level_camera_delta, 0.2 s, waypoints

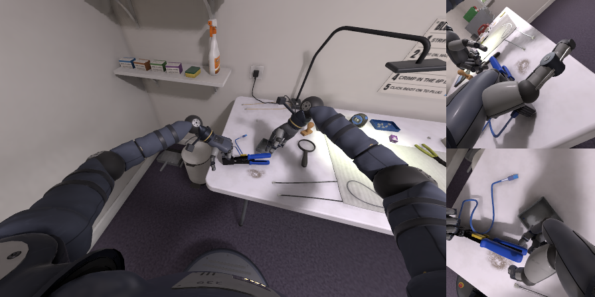R 200 486 422, -49 64 -59, -1 67 74, 26, tips 15 18 124, 15 75 125, 7 43 74, -10 40 66, -22 39 60. L 15 550 411, 19 98 -4, -95 19 26, 0, tips 118 -38 43, 20 -42 64, 6 -40 63, -9 -38 60, -19 -39 54. Base. Head 9 49. Camera 1314, 0 75 66, 100 0 0

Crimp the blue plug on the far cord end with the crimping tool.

R498507499493500500500t500500501i500500500m500500500r500499500l500501500 L499512497499501503500t500500501m500499502r499500500l500500501 B500500500 E500500
